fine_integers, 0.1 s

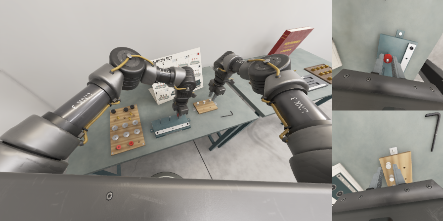R 676 -308 57, 0 0 -100, -94 -33 0, 29. L 514 -67 62, 0 0 -100, -94 -33 0, 23. Base. Camera 123 2 644, 59 2 -81, 3 -100 0
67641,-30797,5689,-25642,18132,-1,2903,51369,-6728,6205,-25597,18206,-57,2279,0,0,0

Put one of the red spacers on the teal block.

67668,-30794,5655,-25644,18132,4,2903,51390,-6739,3785,-25595,18215,-61,24,-1,0,-3
